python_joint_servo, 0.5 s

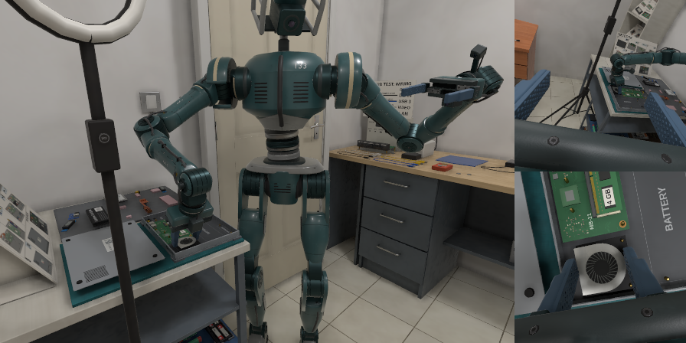R joints 59 32 -85 81 66 -101 3, 418 -236 842, -30 -33 -89, -74 67 0, 53. L joints -21 44 61 117 132 -86 139, 307 372 1216, 51 -85 -15, -84 -53 11, 110. Torso joints 482. Base. Camera 1094 90 1234, -95 -17 -27, -17 99 -2
right.servo_j([1.022, 0.560, -1.480, 1.407, 1.158, -1.763, 0.047])
right.gripper.move(0.053)
left.servo_j([-0.363, 0.773, 1.062, 2.042, 2.300, -1.506, 2.426])
left.gripper.move(0.110)
torso.move(0.482)
base.move(0.000, 0.000, 0.000)

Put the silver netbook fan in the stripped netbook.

right.servo_j([1.015, 0.553, -1.483, 1.393, 1.152, -1.752, 0.042])
right.gripper.move(0.043)
